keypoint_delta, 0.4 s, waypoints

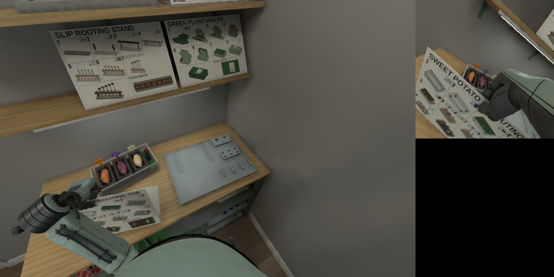R -461 626 262, -2 100 5, -36 -5 93, 0, tips 21 48 148, 27 64 150, 11 62 149, -14 52 67. Base. Camera 948, 0 71 70, 100 0 0

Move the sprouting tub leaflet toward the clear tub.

R500508499500501502500501502t500533484i499481491m496487492r500500500 B500500500
